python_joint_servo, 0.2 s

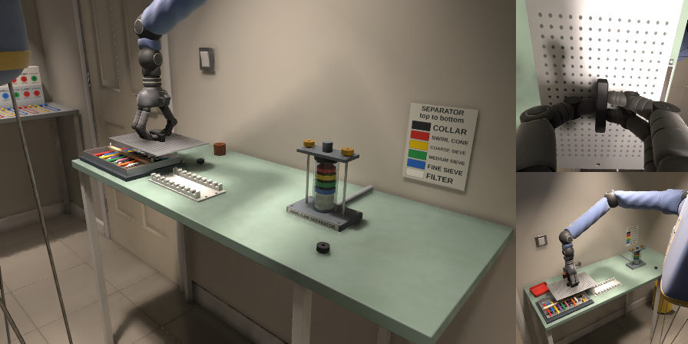R joints 86 28 -113 91 -66 -3 10, 778 -137 944, -2 0 -100, -79 61 1, 10, tips 0 -18 158, 15 15 160, -15 15 160. Torso joints 931. Base. Camera -481 -652 1267, 94 12 -32, 13 -99 0
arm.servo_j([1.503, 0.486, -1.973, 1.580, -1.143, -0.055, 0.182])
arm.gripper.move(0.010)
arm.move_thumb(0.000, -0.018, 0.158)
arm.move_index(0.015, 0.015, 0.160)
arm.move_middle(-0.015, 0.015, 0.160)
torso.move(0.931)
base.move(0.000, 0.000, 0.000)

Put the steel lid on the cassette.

arm.servo_j([1.483, 0.404, -1.966, 1.530, -1.140, -0.059, 0.214])
arm.gripper.move(0.000)
arm.move_thumb(0.000, -0.006, 0.152)
arm.move_index(0.015, 0.004, 0.154)
arm.move_middle(-0.015, 0.005, 0.155)
torso.move(0.933)
